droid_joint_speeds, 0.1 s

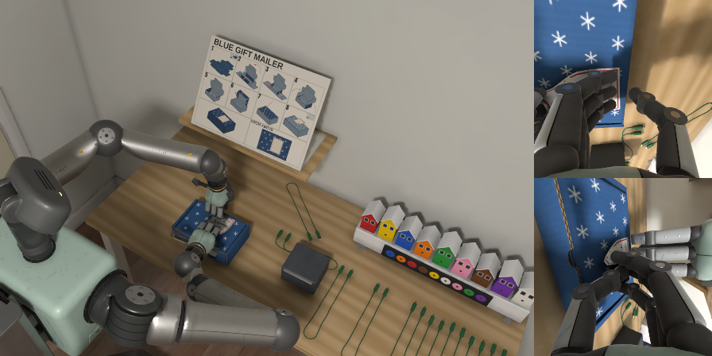R joints 59 53 -108 133 38 -60 63, 522 -102 885, 84 27 -47, 50 -2 87, 0, tips 0 -1 143, 23 -6 142, 0 10 147, -23 -6 142. L joints 105 -12 -124 62 -62 23 -11, 613 -82 877, 12 0 -99, 99 2 12, 15, tips 0 17 145, 23 -16 146, 0 -16 147, -23 -16 147. Torso joints 686. Base. Camera -225 -720 2243, 57 32 -75, 52 -85 3

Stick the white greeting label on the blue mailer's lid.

[0.00, 0.01, 0.00, -0.01, -0.03, 0.02, 0.03, 1.00, 0.000, 0.000, 0.000, 0.000, 0.000, 0.000, 0.000, 0.000, 0.000, 0.000, 0.000, 0.000, -0.11, -0.02, -0.07, -0.03, 0.07, -0.06, 0.01, 0.87, 0.000, 0.000, 0.000, 0.000, 0.000, 0.000, 0.000, 0.000, 0.000, 0.000, 0.000, 0.000, 0.003, 0.000, 0.000, 0.00]
